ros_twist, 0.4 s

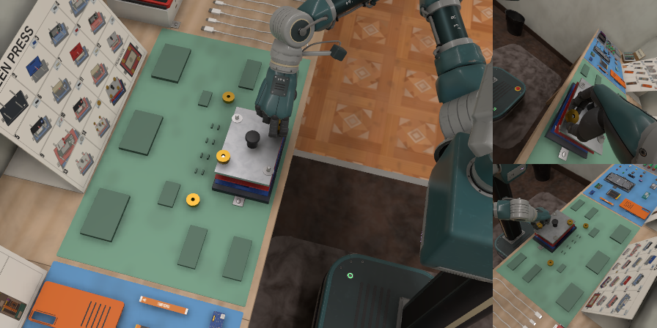R 425 -151 85, 0 -1 -100, -1 100 -1, 20, tips 13 28 124, 24 63 125, 6 63 125, -10 43 56, -22 42 51. Base. Camera 351 498 1051, 11 -48 -87, -97 -26 2

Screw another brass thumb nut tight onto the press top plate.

twist: {linear: {x: 0.002, y: 0.000, z: 0.001}, angular: {x: 0.01, y: 0.00, z: -0.66}}
gripper: {position: 0.005}
thumb: {thumb_x: 0.000, thumb_y: 0.000, thumb_z: 0.000}
index: {index_x: 0.000, index_y: 0.000, index_z: 0.000}
middle: {middle_x: -0.001, middle_y: -0.003, middle_z: 0.000}
ring: {ring_x: 0.000, ring_y: 0.000, ring_z: 0.000}
little: {little_x: 0.000, little_y: 0.000, little_z: 0.000}
cmd_vel: {linear: {x: 0.000, y: 0.000}, angular: {z: 0.000}}
